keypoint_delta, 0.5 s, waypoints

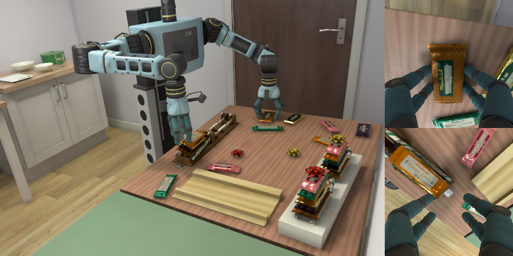R -72 433 911, 0 100 1, 23 1 -97, 48, tips 18 -32 131, 19 32 131, -19 31 131, -19 -32 131. L 278 530 1252, 0 100 0, 91 0 -42, 51, tips 19 32 131, 19 -36 131, -19 -35 131, -19 33 131. Base. Camera 544, -3 41 91, 100 8 0

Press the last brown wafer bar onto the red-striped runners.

R472506436565499486434499512t500500500i500500500m500500500 L475438487470501486531501513t500491499i500514498m500514498r500485497 B500500500
